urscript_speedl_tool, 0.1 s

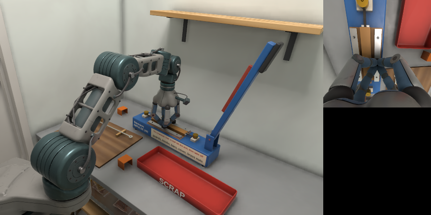R 42 483 837, 0 100 0, -99 0 -11, 6, tips 0 -12 154, 12 0 154, 0 13 154, -12 0 154. Base. Camera 587, 3 44 90, 100 -6 0

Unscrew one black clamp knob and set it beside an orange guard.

speedl(in_tool([0.000, 0.000, 0.000, 0.00, 0.00, 0.00]), a=5)
rq_move(211)
set_thumb([0.000, -0.042, 0.014])
set_index([0.061, 0.000, 0.023])
set_middle([0.000, 0.061, 0.023])
set_ring([-0.061, 0.000, 0.023])
set_base([0.000, 0.000, 0.00])
